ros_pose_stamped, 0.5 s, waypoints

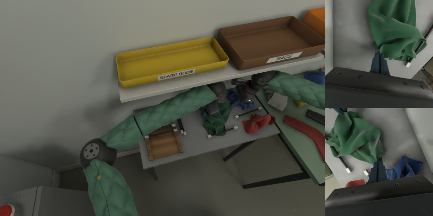R 782 -239 48, 1 30 -95, 97 -24 -6, 2. L 761 -66 46, 1 0 -100, -99 -17 -1, 2. Base. Camera 417 211 748, 52 -9 -85, -21 -98 -3
right_pose: {position: {x: 0.7818, y: -0.2387, z: 0.0483}, orientation: {x: -0.782, y: -0.605, z: -0.097, w: 0.116}}
right_gripper: {position: 0.0019}
left_pose: {position: {x: 0.7609, y: -0.0660, z: 0.0459}, orientation: {x: -0.765, y: 0.644, z: -0.004, w: 0.006}}
left_gripper: {position: 0.0018}
base: {forward: 0.0000, left: 0.0000, turn_left: 0.000}

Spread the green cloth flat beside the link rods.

right_pose: {position: {x: 0.7625, y: -0.2176, z: 0.0592}, orientation: {x: -0.739, y: -0.665, z: -0.109, w: -0.009}}
right_gripper: {position: 0.0000}
left_pose: {position: {x: 0.7482, y: -0.0317, z: 0.0582}, orientation: {x: -0.737, y: 0.670, z: -0.062, w: 0.066}}
left_gripper: {position: 0.0000}
base: {forward: 0.0000, left: -0.0001, turn_left: 0.000}
